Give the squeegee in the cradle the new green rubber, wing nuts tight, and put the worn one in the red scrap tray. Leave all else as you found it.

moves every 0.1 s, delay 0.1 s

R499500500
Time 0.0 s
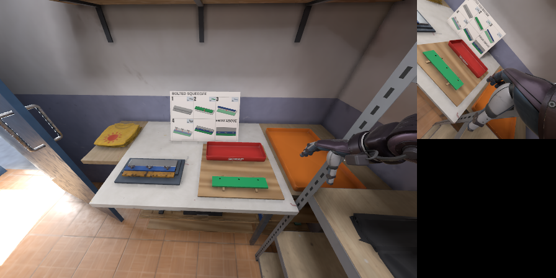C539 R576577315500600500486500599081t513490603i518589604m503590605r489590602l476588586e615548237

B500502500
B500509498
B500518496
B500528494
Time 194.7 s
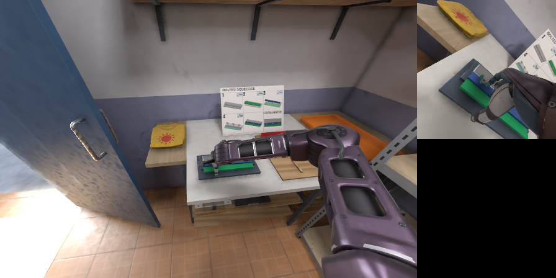C539 R507623353500600500488500599044t513501605i512581605m505537563r492534556l482533550e569553308

R492499492
R491499494i501494501
R490499496i502494501
R489499497500499501500i502494501
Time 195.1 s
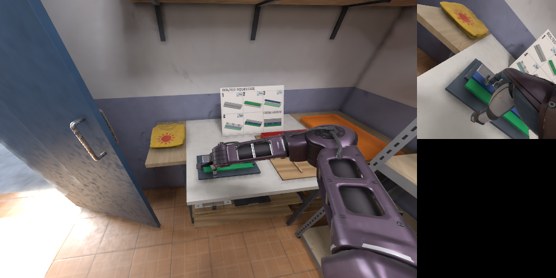C539 R505623351501600500488500599044t513501605i511580605m505537563r492534556l482533550e568554309

R488500499i503494501
R489500501i503496501e492499503
R490500504e492498503
R492499506i503502500e491497503
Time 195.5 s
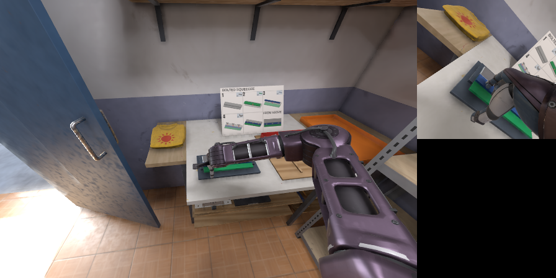C539 R501623351500600500488500599041t513501605i512572606m505537563r492534556l482533550e566554310

R495500508i502504500e494499502
R497500509i501505500e497499501
R500500509i500506500e500501500
R502500508i500507499
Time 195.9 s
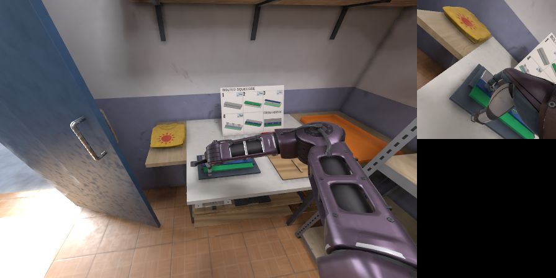C539 R500623354500600500488500599040t513501605i514572606m505537563r492534556l482533550e563553311

R504499507i499507499
R506499506
R507499504i499507499
R508500502i498506498
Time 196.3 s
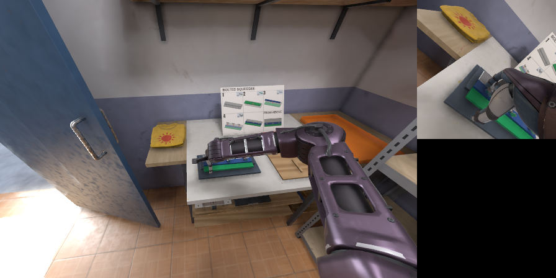C539 R501622356499600500487500599042t513501605i514575606m505537563r492534556l482533550e564553311

R509500501i498506498
R509500499
R509499497i497503499
R508499495
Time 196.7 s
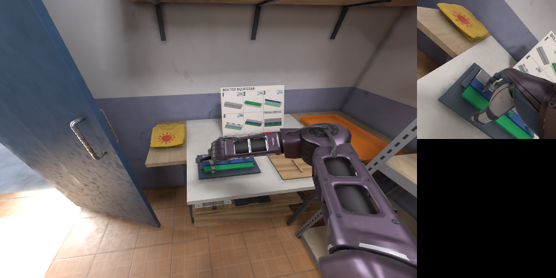C539 R504622357499600500487500599045t513501605i514581604m505537563r492534556l482533550e566553310

R507499493i497498500
R505500491i497497501
R502500490i498495501
R499500490i499494501
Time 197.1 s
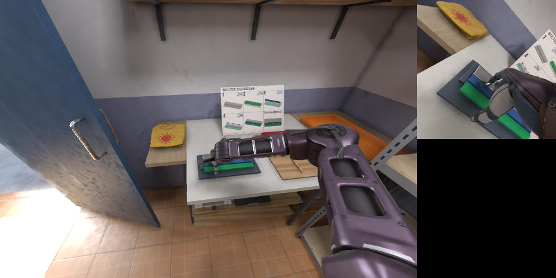C539 R507622355499600500487500599046t513501605i512583604m505537563r492534556l482533550e569553309

R497500490i500492501
R495500490i500492502
R493500491i501491502
R491499493i502491502
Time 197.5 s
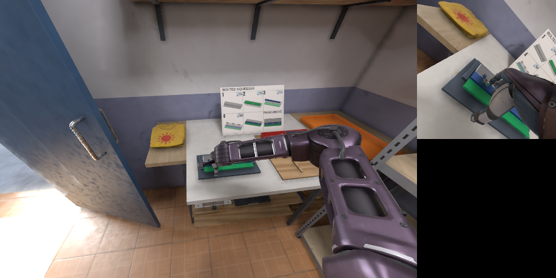C539 R506622352500600500488500599045t513501605i510582604m505537563r492534556l482533550e570553308

R489499495i502491501
R489499497i503493501
R489500500
R490500501i503498500e492497503
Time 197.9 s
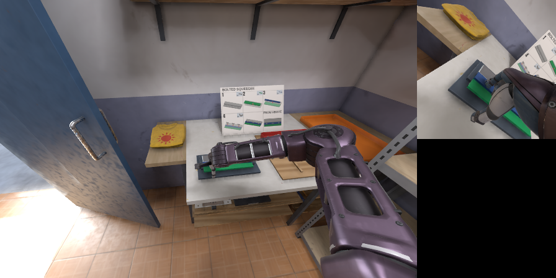C539 R503622350500600500488500599041t513501605i511574606m505537563r492534556l482533550e567554309

R490500503i502500500
R491499505i502503500
R493499507i502505500
R496500508i502506500
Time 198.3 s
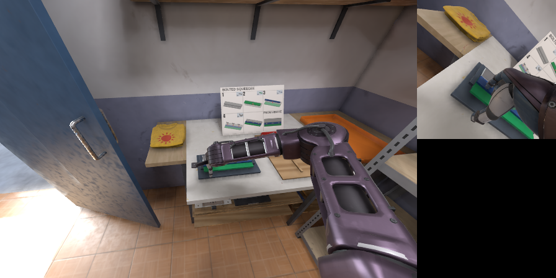C539 R500622352500600500488500599040t513501605i513571606m505537563r492534556l482533550e564553311

R499500509i501507500
R502500509i500507499
R504499507i500507499
R506499506
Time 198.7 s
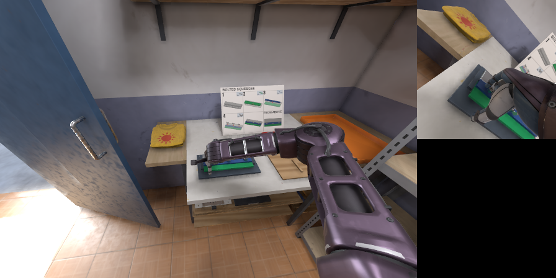C539 R500622355500600500487500599041t513501605i514573606m505537563r492534556l482533550e563553311

R507499505i499508499
R508500504
R508500501
R509500499i498504499
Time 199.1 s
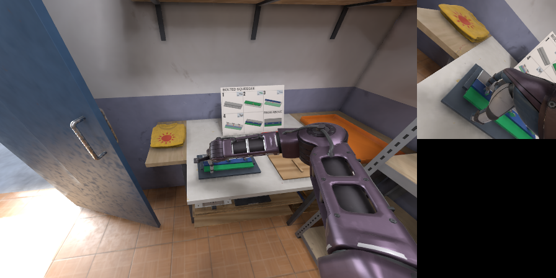C539 R502622357499600500487500599044t513501605i515578606m505537563r492534556l482533550e565553311

R509499497i498502499
R508499496i497501499
R506499493i497498499
R505499491i497496500
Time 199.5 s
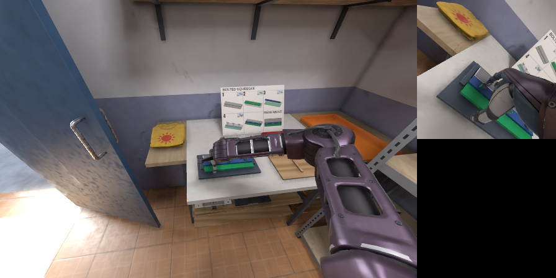C539 R505622356499600500487500599046t513501605i514583605m505537563r492534556l482533550e568553309

R503499490i497495500
R500499490i498494501
R497500490i499493501
R495500491i500492502
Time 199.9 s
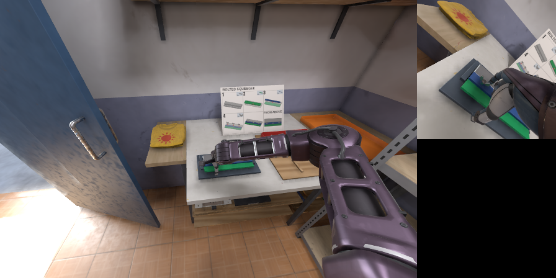C539 R507622353500600500487500599046t513501605i511583604m505537563r492534556l482533550e570553308

R493500492i500491502
R492499493i501491502
R490499494i502491501e493497503
R489499496
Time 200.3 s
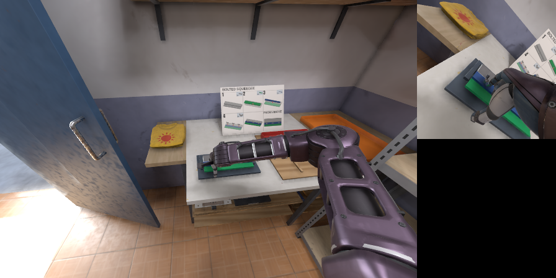C539 R505623351500600500488500599044t513501605i510578605m505537563r492534556l482533550e569554309

R489500499
R490500501i502498501
R490500503i503500501
R491500504i503502500
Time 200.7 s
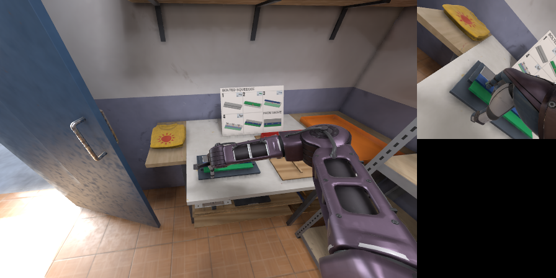C539 R502623351500600500488500599040t513501605i511572605m505537563r492534556l482533550e566554310

Ri503504500
Ri502505500
Ri502506500
Ri501506499
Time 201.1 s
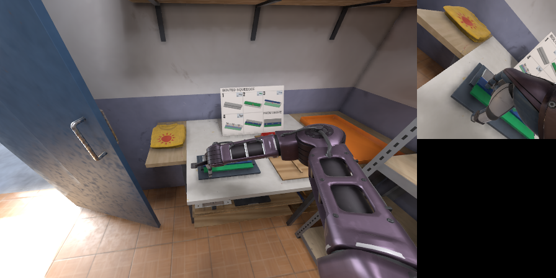C539 R500623352500600500488500599040t513501605i513572606m505537563r492534556l482533550e564554311

Ri500507499
R498499501
R497499504i500506499
R498499507i500505499
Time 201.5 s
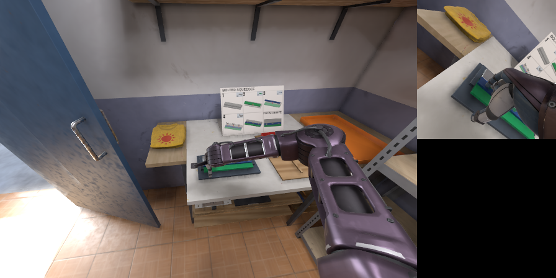C539 R500624352500600500488500599042t513501605i514576606m505537563r492534556l482533550e564554311

R500500509
R502500509i499506499
R504500507
R506500506
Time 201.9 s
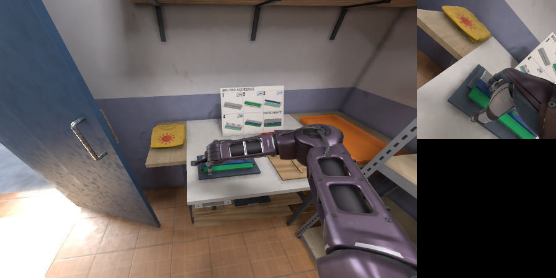C539 R500623355499600500487500599042t513501605i514576605m505537563r492534556l482533550e563554311

R508500504i498505499
R508500502
R509500500i498503499
R508500498
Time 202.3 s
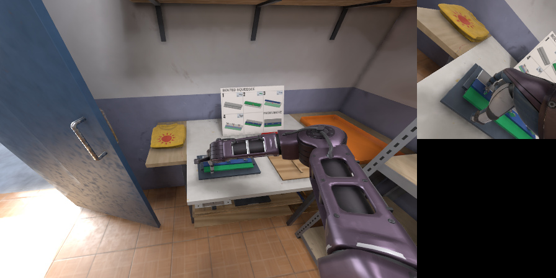C539 R503624357499600500487500599045t513501605i514580605m505537563r492534556l482533550e565555310

R508500497i498500500
R507499495i498498500
R506499493i498496501
R504499491i498495501
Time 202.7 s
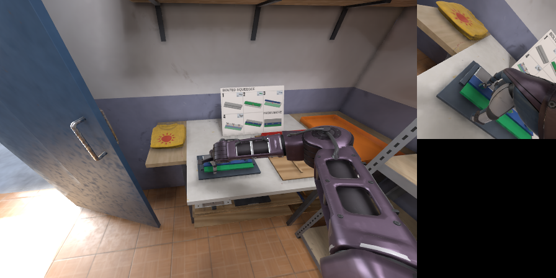C539 R506624356499600500487500599046t513501605i513583604m505537563r492534556l482533550e568555309

R502500490i498495501e502498499
R499500490i499494501e502497499
R497500490i500493501
R495500490i501492501
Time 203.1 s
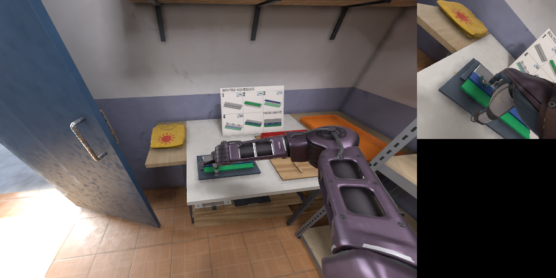C539 R507624353500600500488500599045t513501605i511582605m505537563r492534556l482533550e570554308

R493499492i501491501
R491499493
R489499495i502492501
R489499497
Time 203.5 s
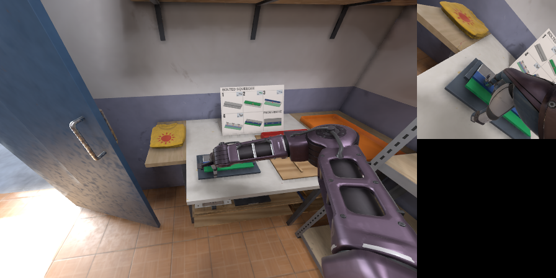C539 R505623351500600500488500599043t513501605i510577605m505537563r492534556l482533550e568553309

R489500499
R490500501i503499500
R490500503i503501500
R492499506i503503500
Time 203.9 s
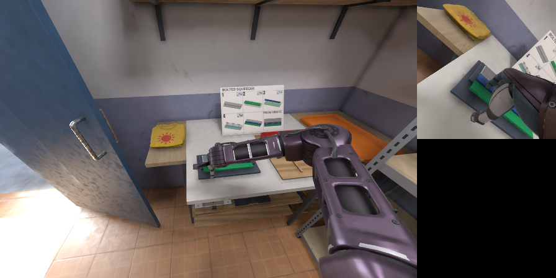C539 R502623351500600500488500599040t513501605i512571606m505537563r492534556l482533550e566554310

R493499507i502505500
R496500508i501506500
R499500509i501507500
R502500509i500507500
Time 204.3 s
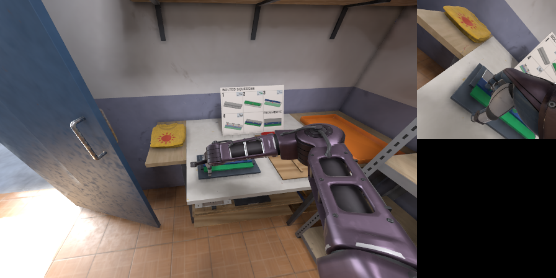C539 R500623353500600500488500599040t513501605i514572606m505537563r492534556l482533550e564554311

R504500507i500507499
R506500506i499507499
R507500504i499507499
R508500503i498506499
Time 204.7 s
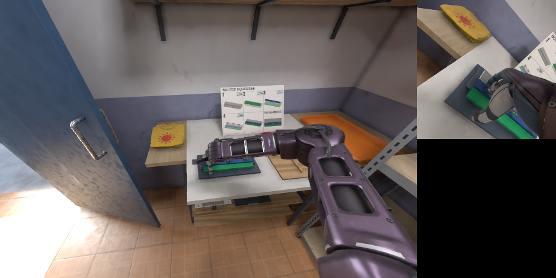C539 R501623356500600500487500599042t513501605i515576606m505537563r492534556l482533550e564554311

R509500501e505495498
R509500499e505495498
R508499497i497502499e508498497
R508499495i497500499e508501497
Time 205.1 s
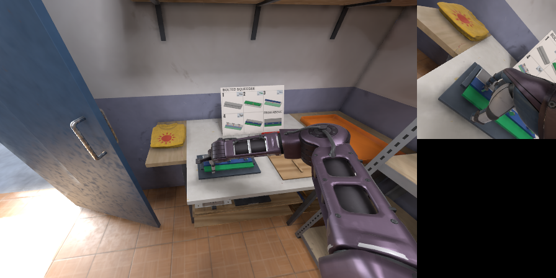C539 R504623357499600500487500599045t513501605i515581605m505537563r492534556l482533550e566553310

R507499493i497498499e507499497
R505500491i497496500
R503500490i498495500
R500499490i499494501
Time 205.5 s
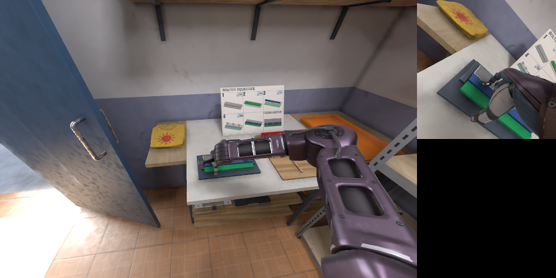C539 R507623355499600500487500599046t513501605i512583604m505537563r492534556l482533550e569553309

R497499490i500493501
R495499491i500492501
R493499492
R494498494i501491502
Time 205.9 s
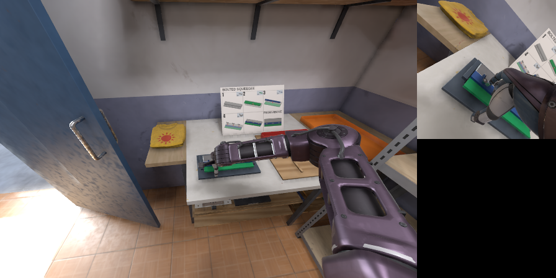C539 R506623352500600500488500599045t513501605i511581604m505537563r492534556l482533550e569553308

R497496496i502491502
R500492498i503490502
R501488498
R496486506i503493501
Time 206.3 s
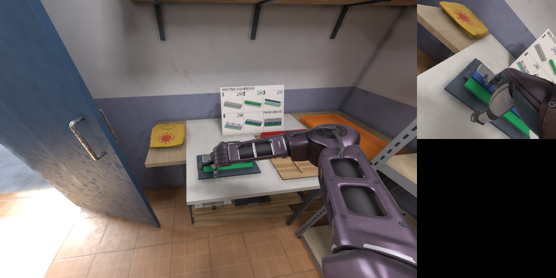C539 R506622351500600500488500599043t513501605i510578605m505537563r492534556l482533550e569553308

R488486523
R484490532i502501500
R489495522i500505500
Ri499506499
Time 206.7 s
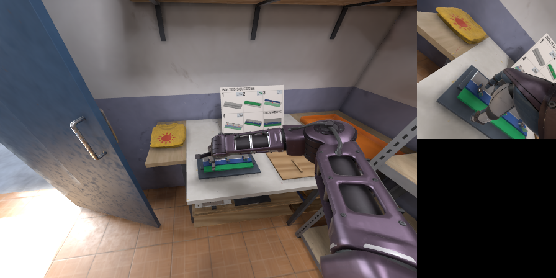C539 R503617358500600500488500599040t513501605i513571606m505537563r492534556l482533550e565551310

hold
hold
R499499499i500501500
hold
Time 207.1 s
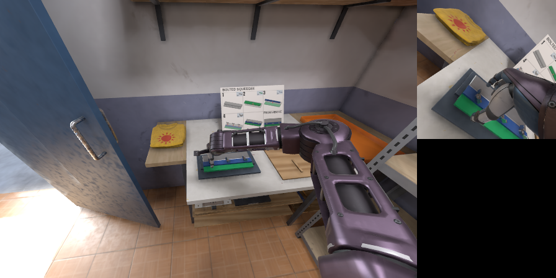C539 R502617360500600500488500599043t513501605i512577605m505537563r492534556l482533550e564551311

R499499500500492500500t500510500i500488500e502494499
R499497500500473499500t500511500
R500496500500459499500t500510500i500488500
R500497501500457500500t500509500i500488500e511492495
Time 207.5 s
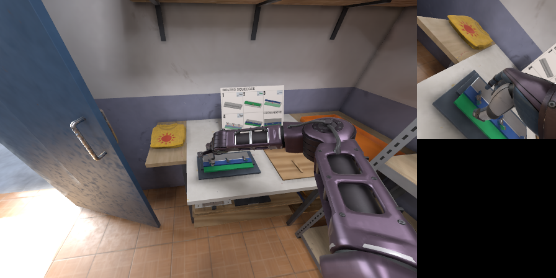C539 R502617360501600499467501594029t513510605i513567605m505537563r492534556l482533550e566550310

R499498504500460501500t500508500i500488500
R498498505500463501500t500508500i500495500
R498500505501463500500t500510500i500495500
R499502504501463500500t500503499i500494499m500500499r500500499l501500499
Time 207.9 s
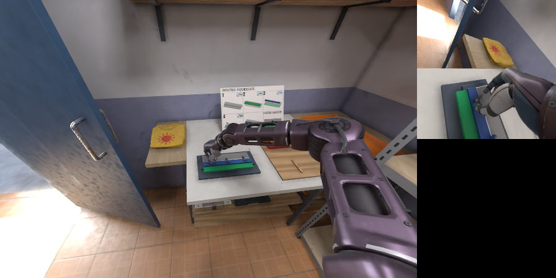C539 R502617362500600499424501565015t513519605i513556605m505537563r492534556l482533550e568549309

R500504503500458500500t500505500i500497500m500500499e492542503
R499504501500454500500t500504499i500495499e480538506
R499503498500464501500t500501500i500501500m500500501e480524506
R498500498501481501500t500501500m500500501r500500501
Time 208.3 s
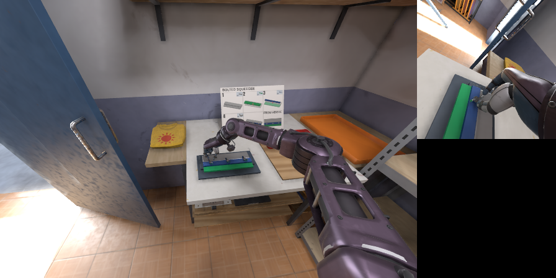C539 R502618363500600500401500515006t513525604i513551605m505536562r492534555l483533550e565562310

hold
hold
hold
R500506499500499499500
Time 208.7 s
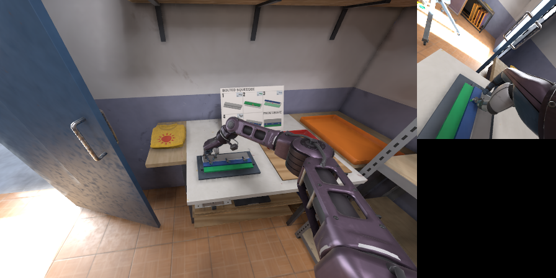C539 R502619363500600500400500506007t513525604i513553605m505537563r492533556l483533550e562564311

R500512498500498499500
R500516497500498500500
R500514498500502500500
R500508499500518500500
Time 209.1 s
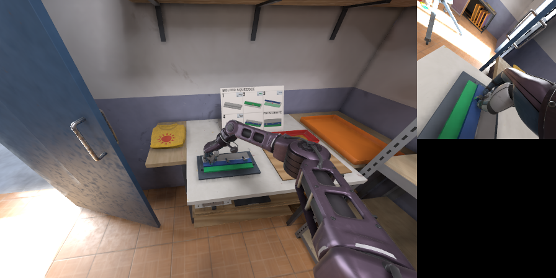C539 R502623363500600500400500504007t513525604i513553605m505537563r492533556l483533550e562567311

R499503499500535499500
R499499499501542500500e521476495
R499498498501541500500
R500499499500539501500
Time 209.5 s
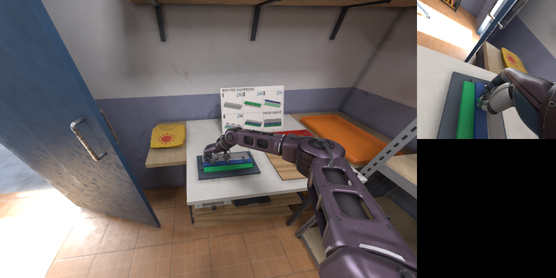C539 R502625363501600500411501545007t512525604i513554605m505537563r492533556l483533550e567563309

R499499499500538501500
R499499499500538501500i499499500
R499499499500542500500
R500499500500547500500t504501500i499498500
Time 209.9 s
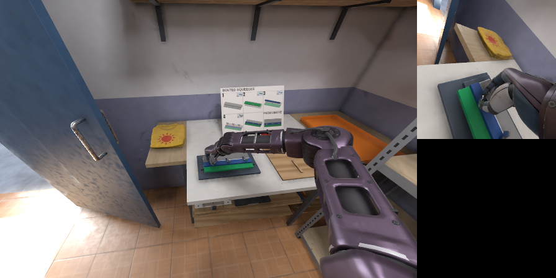C539 R502625363500600499444501583008t510525604i513554605m505537563r492533556l483533550e568555309

R500499500501550500500
R500499500501551500500t505501500e477518507
R499499499501544500500t506502500e473508508
R500499499500537500500t508502500e470495508
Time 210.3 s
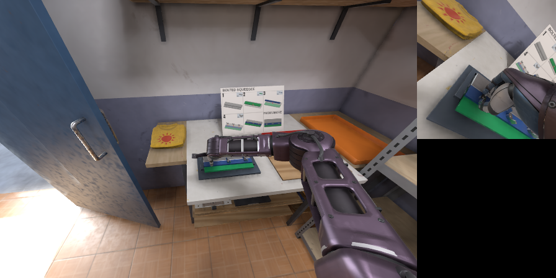C539 R502625363500600500505500600008t508524604i513553606m505537563r492533556l483533550e562559311

R500499498500531499500t509503500e469485508
R500499498500530499500t511503500
R500499498500529499500t511504500i498498499
R500499498500529500500t513504500
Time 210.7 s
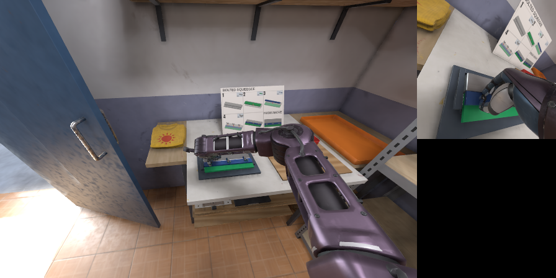C539 R502624363500600500545500589008t507524604i514553606m505537563r492533556l483533550e551556314

R500499498500529500500t514504500i498498499
R500499498500529500500e461475500
R500499498500521499500t516505499i497499499
R500499498500511499500t517505499
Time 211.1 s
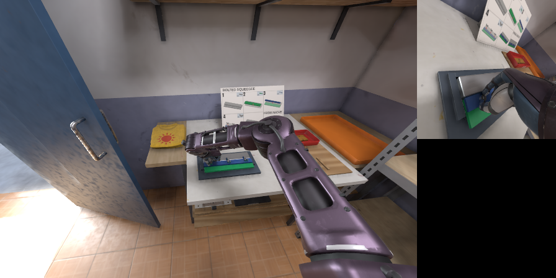C539 R502625363500600500574500567008t506524604i514553605m505537563r492533556l483533550e539552315

Rt518505499
Rt519506499
Rt520506498
Ri496499500
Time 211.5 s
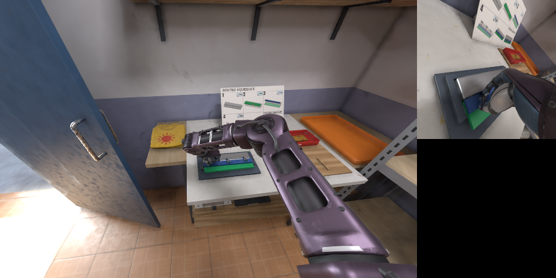C539 R502625363500600500577500564008t507524605i514553605m505537563r492533556l483533550e535550314

R500499498500500500500t521503498i495502500
R500499498500484500500t522503498
R500499498500462500500t523503497i495503499e528485498
R500496498499449500500t523503497i496503499
